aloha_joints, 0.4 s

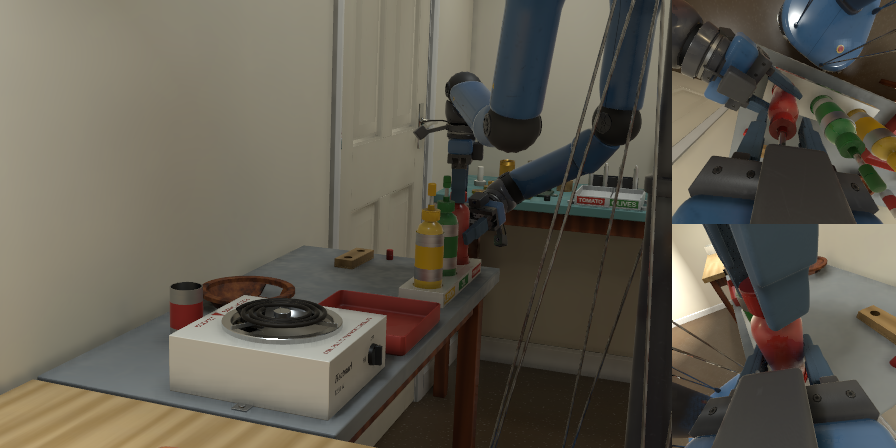R joints 15 -3 66 68 -88 -118, 375 -81 90, 10 93 -35, 99 -11 0, 50. L joints -45 10 94 0 -104 -110, 374 -82 176, 0 0 -100, -41 91 0, 46. Torso joints 845. Base. Camera -582 1660 521, 58 -79 -21, -80 -60 2
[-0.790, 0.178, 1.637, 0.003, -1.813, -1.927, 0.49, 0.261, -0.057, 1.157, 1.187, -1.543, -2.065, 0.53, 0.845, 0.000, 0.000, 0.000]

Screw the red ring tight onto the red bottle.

[-0.789, 0.179, 1.636, 0.004, -1.814, -1.043, 0.49, 0.261, -0.057, 1.157, 1.186, -1.541, -2.064, 0.43, 0.845, 0.000, 0.000, 0.000]
